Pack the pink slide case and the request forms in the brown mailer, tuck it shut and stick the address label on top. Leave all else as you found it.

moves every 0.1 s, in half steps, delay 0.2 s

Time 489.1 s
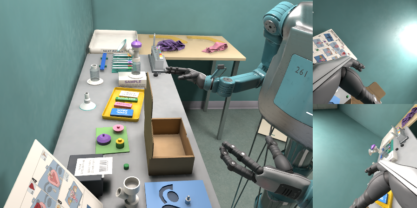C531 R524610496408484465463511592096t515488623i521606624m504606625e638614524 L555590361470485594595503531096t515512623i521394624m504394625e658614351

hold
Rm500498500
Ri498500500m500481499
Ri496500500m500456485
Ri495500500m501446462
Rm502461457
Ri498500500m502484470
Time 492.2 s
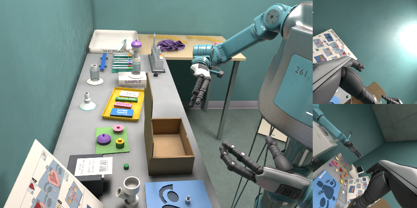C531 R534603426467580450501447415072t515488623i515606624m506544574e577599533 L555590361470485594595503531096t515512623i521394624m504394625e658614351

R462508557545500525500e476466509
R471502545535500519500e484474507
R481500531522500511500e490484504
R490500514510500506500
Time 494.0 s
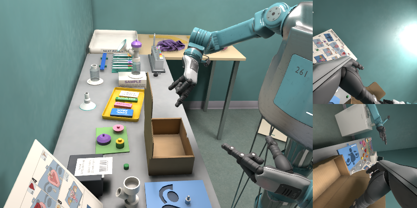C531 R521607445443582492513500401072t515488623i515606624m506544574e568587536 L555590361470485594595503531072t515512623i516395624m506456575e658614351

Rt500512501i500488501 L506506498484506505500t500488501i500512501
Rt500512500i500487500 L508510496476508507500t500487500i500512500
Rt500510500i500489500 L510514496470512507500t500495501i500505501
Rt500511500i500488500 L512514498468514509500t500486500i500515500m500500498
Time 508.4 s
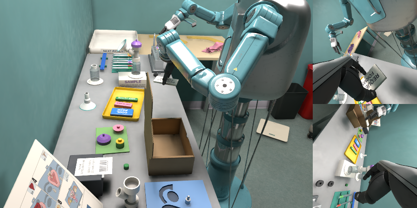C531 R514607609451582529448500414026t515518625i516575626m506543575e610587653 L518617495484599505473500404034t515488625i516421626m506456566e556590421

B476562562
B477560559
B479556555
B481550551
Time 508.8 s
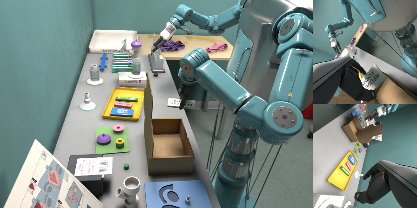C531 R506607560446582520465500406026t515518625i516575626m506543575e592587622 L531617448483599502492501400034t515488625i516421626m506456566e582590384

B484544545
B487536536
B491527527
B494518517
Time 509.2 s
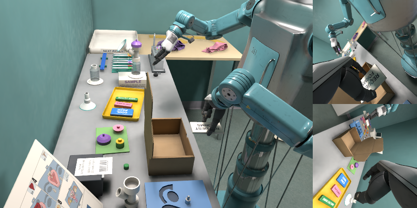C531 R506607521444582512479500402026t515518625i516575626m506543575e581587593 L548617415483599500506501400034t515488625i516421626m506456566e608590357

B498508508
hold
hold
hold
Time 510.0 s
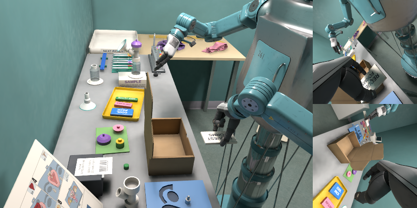C531 R507607510443582509484500401026t515518625i516575626m506543575e579587583 L553617405483599499511500401034t515488625i516421626m506456566e619590348

R490510504t500501500
R480522507
R464540515
R451554522
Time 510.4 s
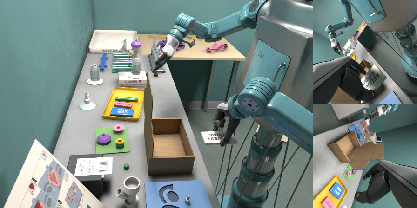C531 R506609510443582509484500401026t515518625i516575626m506543575e579587582 L553617405483599499511500401034t515488625i516421626m506456566e619590348

R443562524
R439564522
R439566524
R441566524
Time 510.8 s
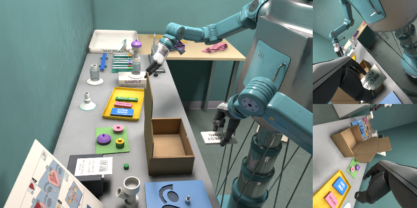C531 R495620515443582509484500401026t515519625i516575626m506543575e578590580 L553617405483599499511500401034t515488625i516421626m506456566e619590348

R441566524
R443566524
R453570520
R464570513
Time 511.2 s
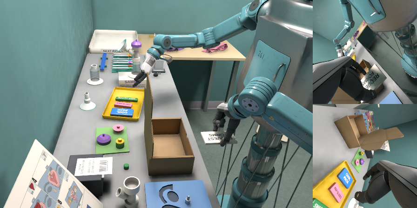C531 R482634520443582509484500401026t515519625i516575626m506543575e574593574 L553617405483599499511500401034t515488625i516421626m506456566e619590348

R476558509
R486538504
R496520500
hold
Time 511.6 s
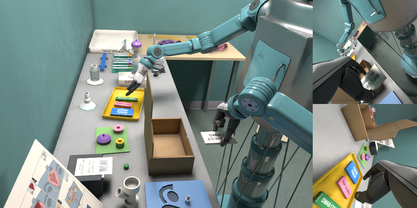C531 R475648522443582509484500401026t515519625i516575626m506543575e570597567 L553617405483599499511500401034t515488625i516421626m506456566e619590348

hold
hold
R494508502
R488520504
R482534505
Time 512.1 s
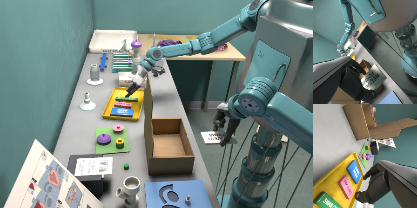C531 R475649522443582509484500401026t515519625i516575626m506543575e570597565 L553617405483599499511500401034t515488625i516421626m506456566e619590348

R478546507
R480550505500502500500
R486548502
R492540500
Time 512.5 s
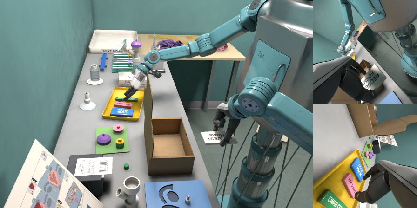C531 R472656523443582509484500401026t515519625i516575626m506543575e567599560 L553617405483599499511500401034t515488625i516421626m506456566e619590348

R496530500
R498520502
R500512502
hold
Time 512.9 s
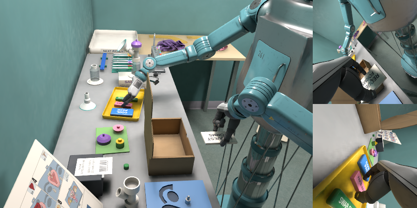C531 R470664523443582509483499401026t515519625i516575626m506543575e564600553 L553617405483599499511500401034t515488625i516421626m506456566e619590348

R500502500
hold
hold
Rt500503500i500497500
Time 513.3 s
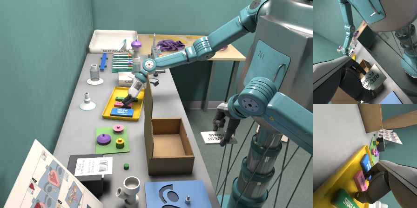C531 R470666524443582510483500401026t515519625i516575626m506543575e564600552 L553617405483599499511500401034t515488625i516421626m506456566e619590348

Rt500505500i500495500
Rt500505500
Rt500505500i500495500
Rt500505500i500495500
Rt500505500i500495500
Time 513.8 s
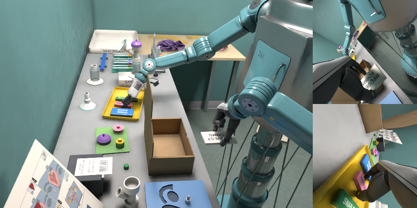C531 R470666524443582510483500401019t515524625i516571626m506543575e564600552 L553617405483599499511500401034t515488625i516421626m506456566e619590348

Rt500503499i500497499m500500499
Rt500506498i500493498m500500497
Rt501510497i501489497
Rm500500497
Rt500511498m500500497
Rm500500497
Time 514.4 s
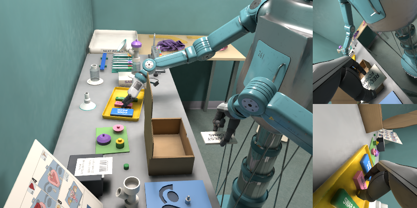C531 R470666524443582510483500401015t515526624i515568625m506544572e564600552 L553617405483599499511500401034t515488625i516421626m506456566e619590348

Rm500500497
hold
Rm500500497
R500498500
R500492500m500500497
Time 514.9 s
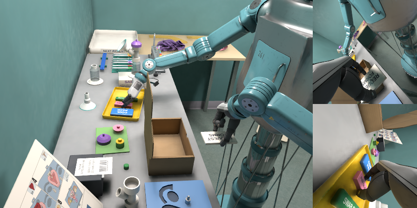C531 R470666524443582510483500401015t515526624i515568625m506544568e564600552 L553617405483599499511500401034t515488625i516421626m506456566e619590348

R500482500
R502462500m500501498
R508444498
R522428489500496500500
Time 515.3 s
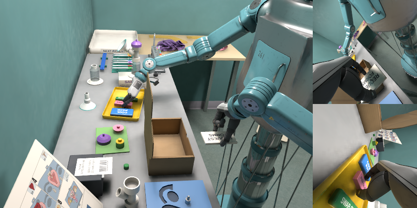C531 R470664523443582509483500401015t515526624i515568625m506544565e564600553 L553617405483599499511500401034t515488625i516421626m506456566e619590348

R533422479500494500500
R549428466500490500500
R563438456500488500500
R574450451500488498500
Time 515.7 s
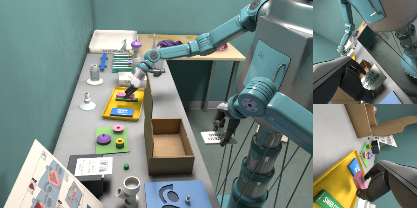C531 R474650521443582509485500401015t515526624i515568625m506545564e568598563 L553617405483599499511500401034t515488625i516421626m506456566e619590348

R580460449498488498500
R584476449498488500500
R586488447498488500500
R584498441500488500500
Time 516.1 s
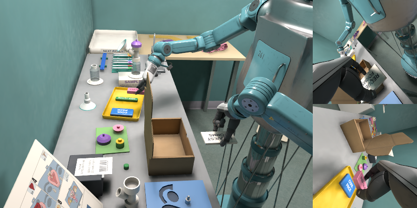C531 R489639511443582504493500400015t515526624i515568625m506545564e575596572 L553617405483599499511500401034t515488625i516421626m506456566e619590348

R578504433500490500500
R569506424498490500500
R557504416498492498500
R543500409500492498500
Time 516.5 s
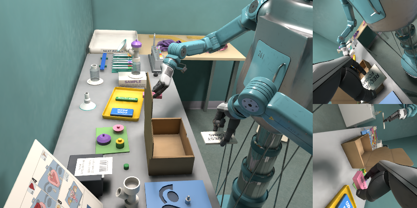C531 R506638499442582500501500400015t515526624i515568625m506545564e581599574 L553617405483599499511500401034t515488625i516421626m506456566e619590348

R531496403500494500500
R519494399500494500500
R511494398e479534411
R505498396500496500500
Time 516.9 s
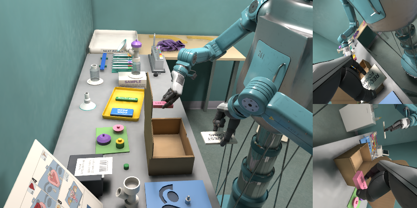C531 R516638480443582496506500400015t515526624i515568625m506545564e580606563 L553617405483599499511500401034t515488625i516421626m506456566e619590348

R501502396
R497504396
R493508396
R491512400498498500500
